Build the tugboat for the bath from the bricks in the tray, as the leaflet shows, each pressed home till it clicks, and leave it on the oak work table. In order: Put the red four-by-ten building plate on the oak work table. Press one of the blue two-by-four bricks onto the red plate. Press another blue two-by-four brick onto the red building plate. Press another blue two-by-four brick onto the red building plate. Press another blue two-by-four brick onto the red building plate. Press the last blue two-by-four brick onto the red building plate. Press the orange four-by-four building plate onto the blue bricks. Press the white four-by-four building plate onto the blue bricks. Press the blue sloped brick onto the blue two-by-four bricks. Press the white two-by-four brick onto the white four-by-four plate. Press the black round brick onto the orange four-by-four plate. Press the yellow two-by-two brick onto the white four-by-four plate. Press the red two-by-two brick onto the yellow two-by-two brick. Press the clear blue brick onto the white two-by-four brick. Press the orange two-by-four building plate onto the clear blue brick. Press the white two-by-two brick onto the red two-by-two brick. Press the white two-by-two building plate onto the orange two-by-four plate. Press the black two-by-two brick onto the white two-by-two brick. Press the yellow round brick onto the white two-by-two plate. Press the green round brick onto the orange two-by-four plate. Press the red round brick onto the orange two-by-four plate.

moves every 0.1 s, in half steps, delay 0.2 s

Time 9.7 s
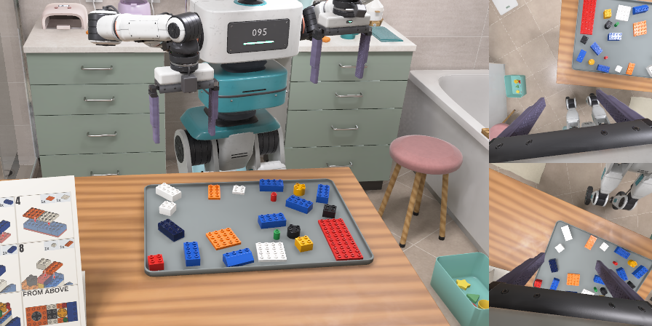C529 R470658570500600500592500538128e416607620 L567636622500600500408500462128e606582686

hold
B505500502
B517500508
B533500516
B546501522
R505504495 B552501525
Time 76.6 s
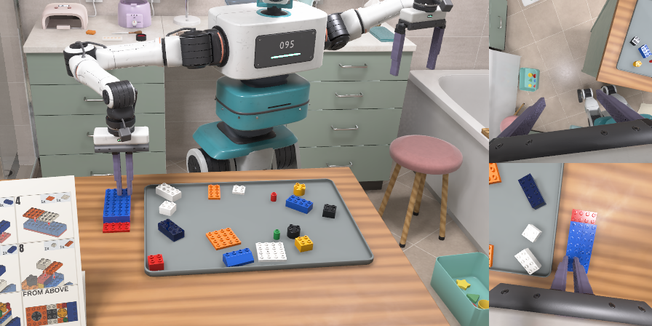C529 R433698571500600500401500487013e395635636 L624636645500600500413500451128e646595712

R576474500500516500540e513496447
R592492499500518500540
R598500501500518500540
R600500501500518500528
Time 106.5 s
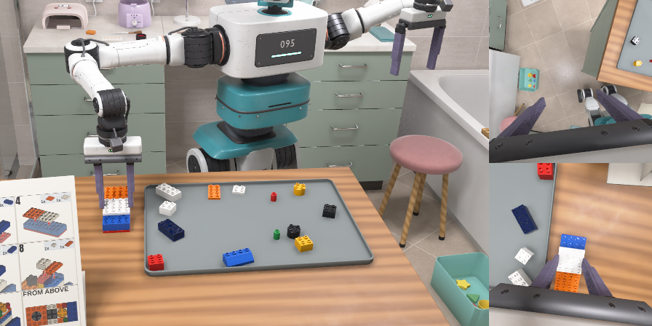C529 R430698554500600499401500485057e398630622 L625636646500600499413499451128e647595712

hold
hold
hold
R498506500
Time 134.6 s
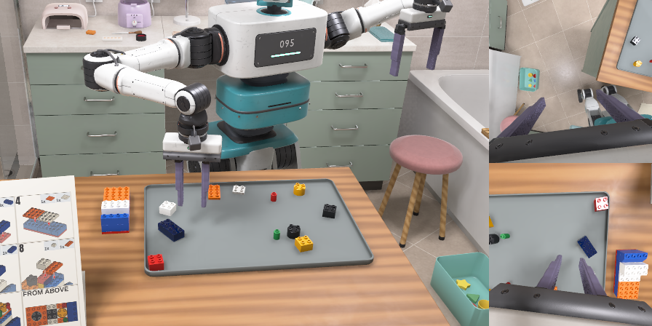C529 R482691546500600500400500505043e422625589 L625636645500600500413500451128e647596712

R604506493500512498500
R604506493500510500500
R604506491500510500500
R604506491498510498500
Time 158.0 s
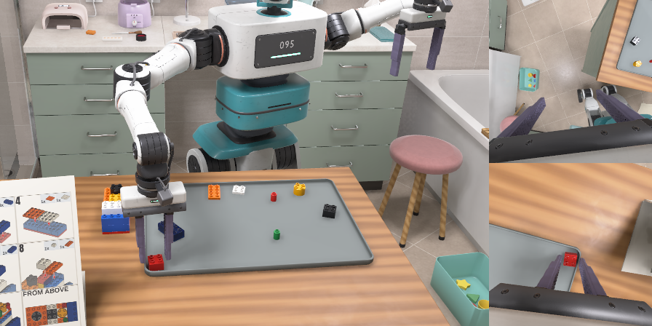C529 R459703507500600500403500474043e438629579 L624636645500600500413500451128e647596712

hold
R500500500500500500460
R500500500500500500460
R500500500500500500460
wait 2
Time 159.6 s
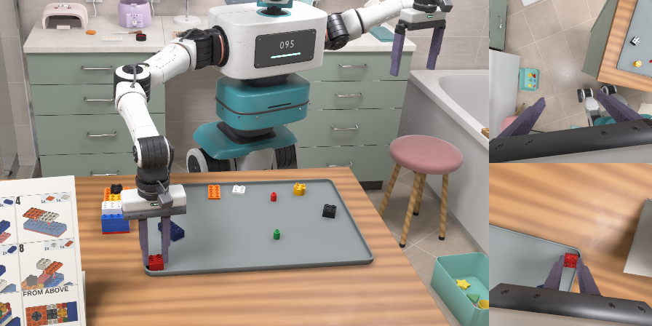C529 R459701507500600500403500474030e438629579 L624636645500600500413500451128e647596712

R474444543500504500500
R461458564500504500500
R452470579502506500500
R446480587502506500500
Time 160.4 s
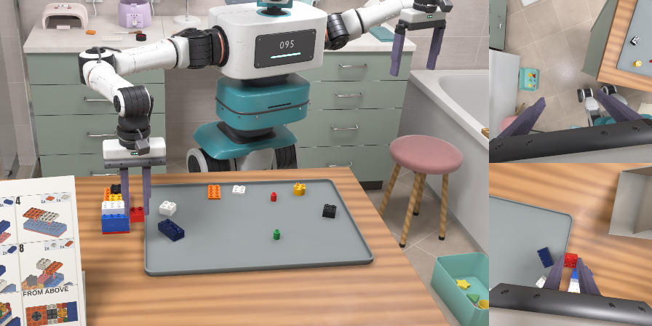C529 R443685533500600499402499480030e409626603 L624636645500600500413500451128e647596712

R450502581502504500500
R459506568502504500500
R469510554502504500500e481514553
R482516533e490514531
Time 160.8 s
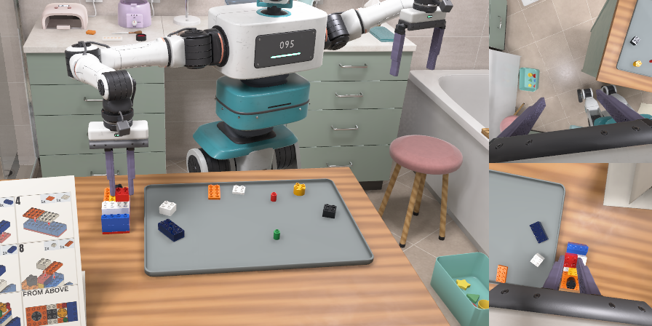C529 R432685553500600499401500484030e399629620 L624636645500600500413500451128e647596712

R493518514
R496510504
hold
hold
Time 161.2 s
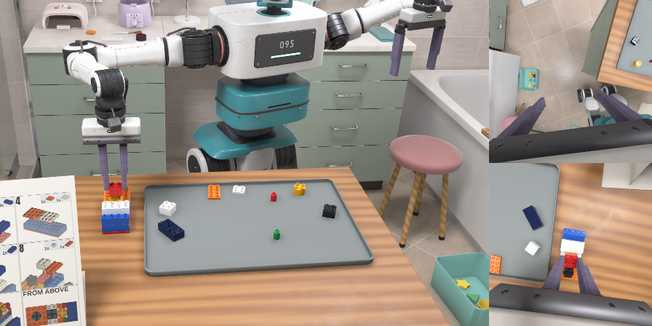C529 R429688557500600500401500485030e397631625 L624636645500600500413500451128e647596712

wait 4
R500506500
R500508500
R500508500
R500506500
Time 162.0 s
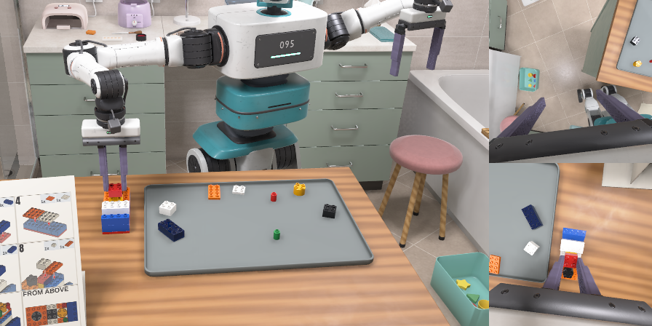C529 R429689557500600500401500485030e397631625 L625636645500600500413500451128e647596712

R500506500
R500508500
R500514500
R500520500
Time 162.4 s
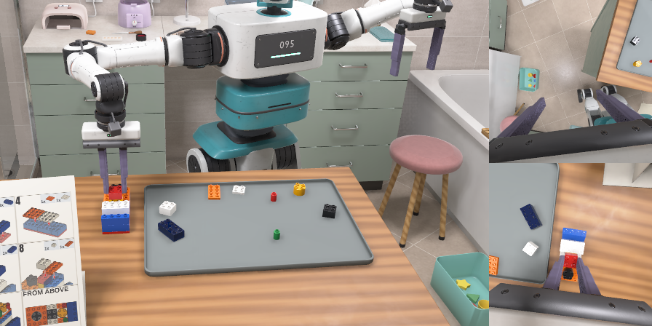C529 R429690557500600500401500485030e397631625 L625636645500600500413500451128e647596712

R500528500
R500534500
hold
R500532502
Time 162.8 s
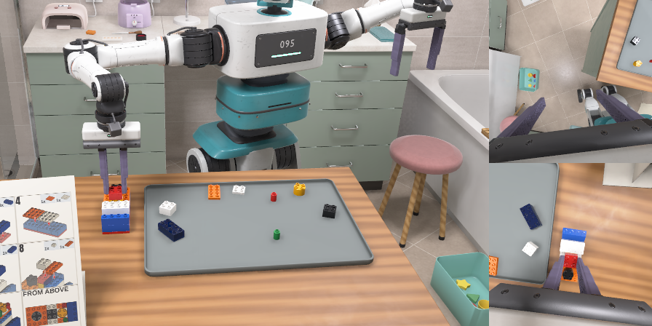C529 R429690557500600499401500485030e397630625 L625636646500600499413500451128e647596712

R500522502
R498504500
R498500500
hold
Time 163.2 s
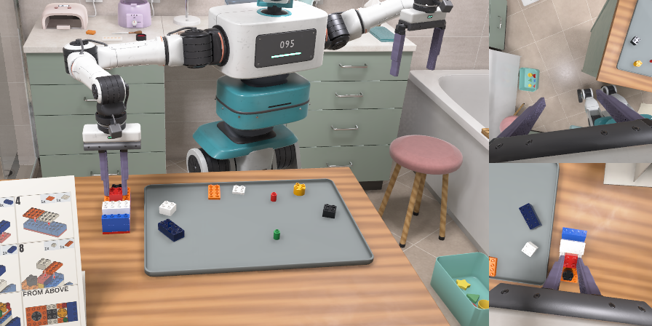C529 R429691557500600499401500485030e397631625 L625636645500600500413500451128e647596712

hold
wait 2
R500500500500500500510
hold
hold
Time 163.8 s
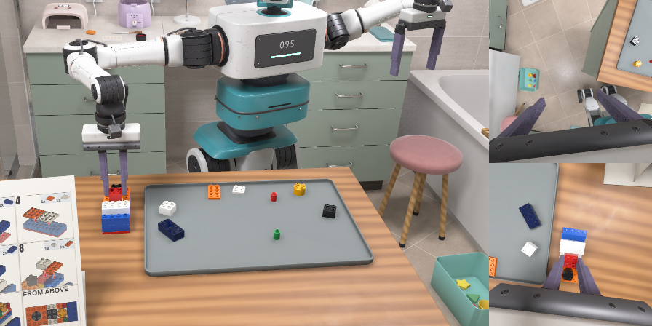C529 R429691557500600499401500485030e397630626 L625636645500600500413500451128e647596712

hold
hold
hold
R500486500
R504470498500504500500
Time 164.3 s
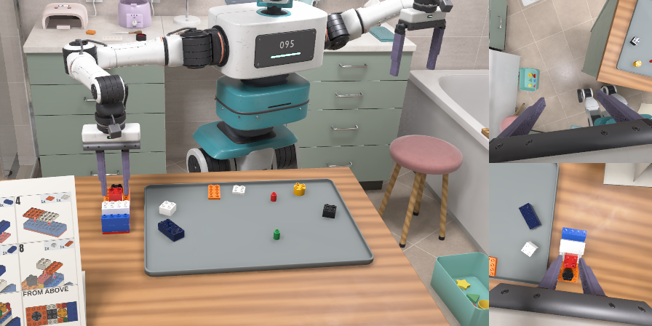C529 R429691557500600499401500485040e397630626 L624636645500600500413500451128e647596712

R518464491500518500500
R535468482502536500524
R551482473502544500500
R560496467500546500500
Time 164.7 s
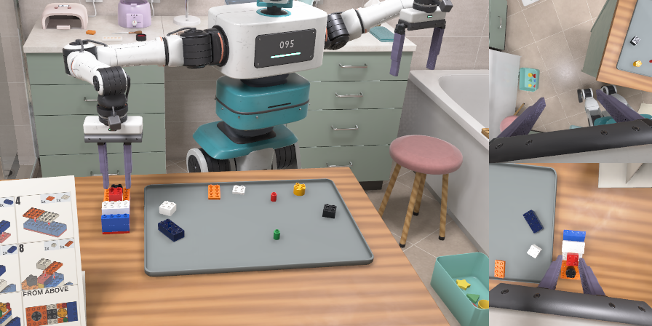C529 R434684555500600500400500504040e398629621 L624636645500600500413500451128e647596712

R562506467500546500500
R562512467500546500500
R560518467500546500500
R561524469500546500500
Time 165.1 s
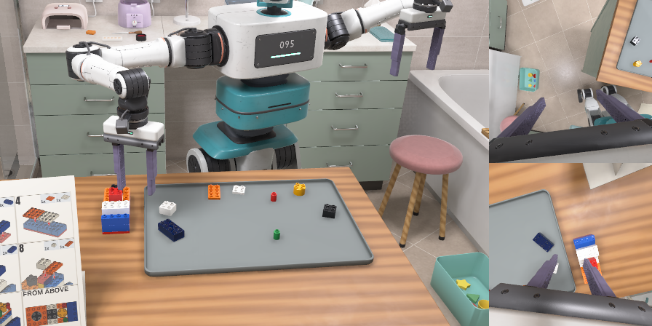C529 R446685548500600500406500535064e404627609 L625636645500600500413500451128e647596712

R559530471498546500500
R553532471498544500500
R543532476500538498500
R533532482500528498500
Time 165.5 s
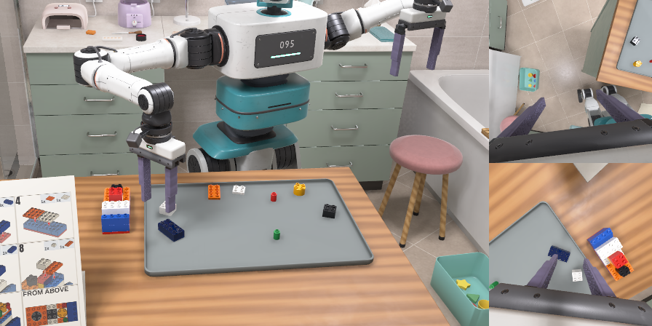C529 R459691541500600500424500565064e412627599 L625636645500600500413500451128e647596712

R519526489498516500500
R508520496
R502510500e500494500 Le500500502
hold
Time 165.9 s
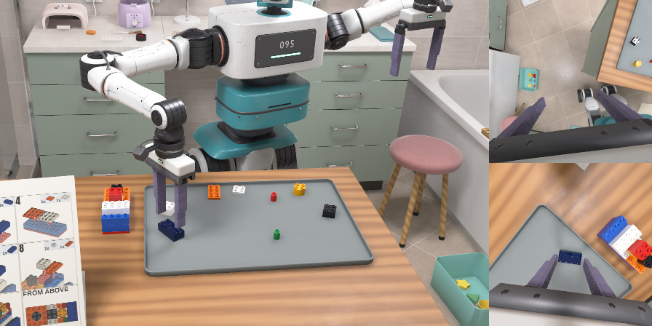C529 R464697539500600500434500575064e415628595 L625636645500600500413500451128e647596712

hold
hold
hold
R502510500
R502520500
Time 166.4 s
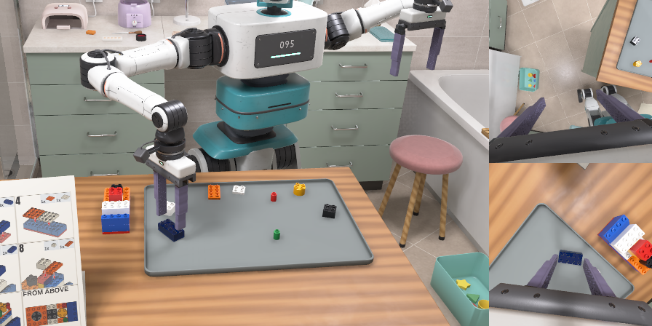C529 R464697539500600500434500575064e415627596 L625636645500600500413500451128e647596712

R502520500
R500514500
R500506500
hold
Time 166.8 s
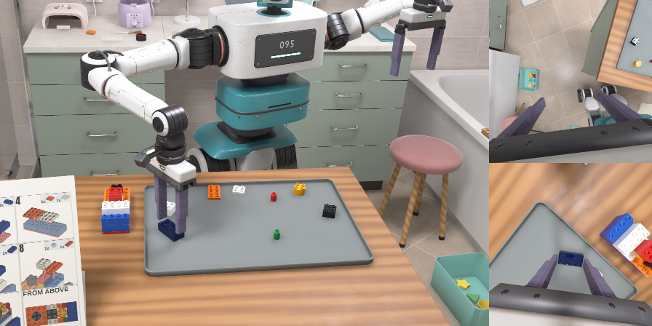C529 R465701539500600500433500575064e415627595 L625636645500600500413500451128e647596712

R500500500500500500460
R500500500500500500460
R500500500500500500460
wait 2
R500500500500500500490
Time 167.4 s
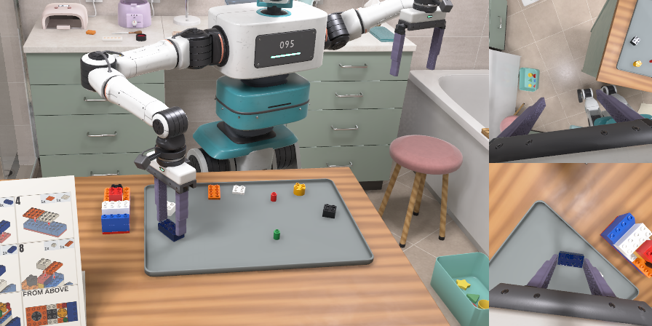C529 R465701539500600500433500575057e415627595 L625636645500600500413500451128e647596712

R500500500500500500490
R500500500500500500490
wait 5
R500474500
R498446502500496500500
R486434505502478500500
R470436510502458500500
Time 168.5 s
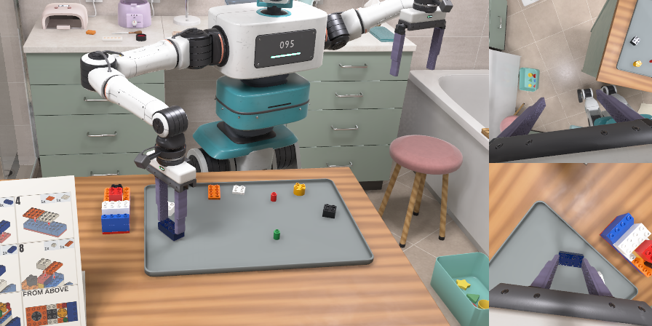C529 R464695539500600499433501574056e415627596 L625636645500600500413500451128e647596712

R455444512500448500500
R443452517500446500500
R435464521500446500500
R431474522500446502500
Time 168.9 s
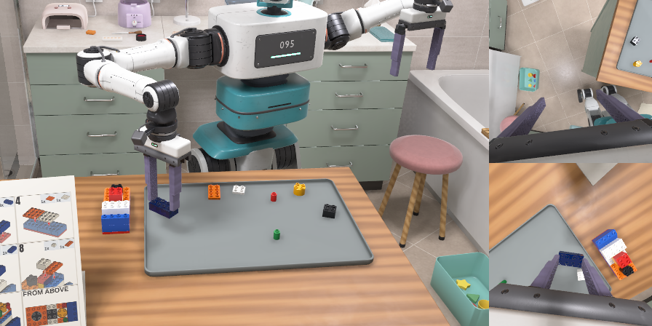C529 R455683542500600500410501545056e410626601 L624636645500600500413500451128e647596712

R427484522500448502500
R427492522502448500500
R433502519500452500500
R441510517500458502500
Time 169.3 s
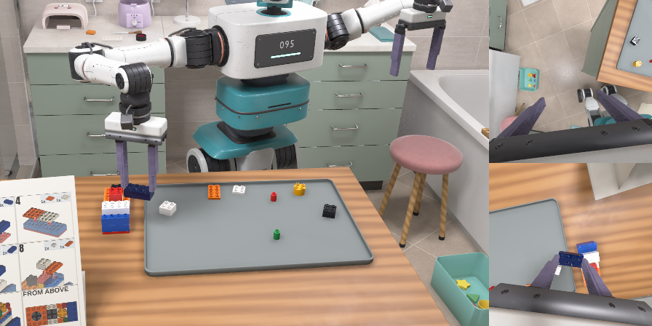C529 R441679546500600500401500510056e403627611 L625636645500600500413500451128e647596712

R463516512500474502500
R482518505
R494512500
hold
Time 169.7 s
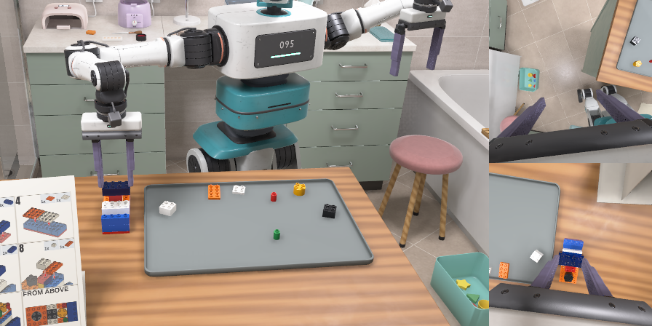C529 R430682549500600500401500485056e400628617 L624636645500600500413500451128e647596712

hold
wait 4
R500504502
R500512502
R500520500
